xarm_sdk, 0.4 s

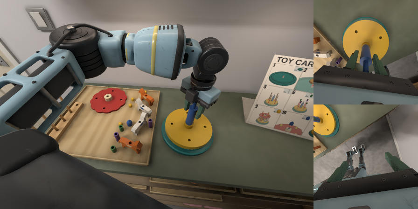R 300 -246 364, 0 0 -100, 0 -100 0, 110. L 511 29 136, 0 0 -100, -48 -88 0, 42. Base. Head 23 46. Camera 178 31 487, 64 27 -72, 39 -92 0
right.set_servo_cartesian([299.9, -246.2, 363.8, -180.0, 0.0, 0.0])
right.set_gripper_position(850)
left.set_servo_cartesian([510.6, 29.1, 135.8, 179.9, 0.2, -28.7])
left.set_gripper_position(327)
base.move(0.0, 0.0, 0.0)
head.move(22.9, 45.9)

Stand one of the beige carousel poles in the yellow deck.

right.set_servo_cartesian([299.8, -246.2, 364.0, -180.0, 0.0, 0.0])
left.set_servo_cartesian([510.5, 29.0, 148.4, 179.9, 0.2, -28.7])
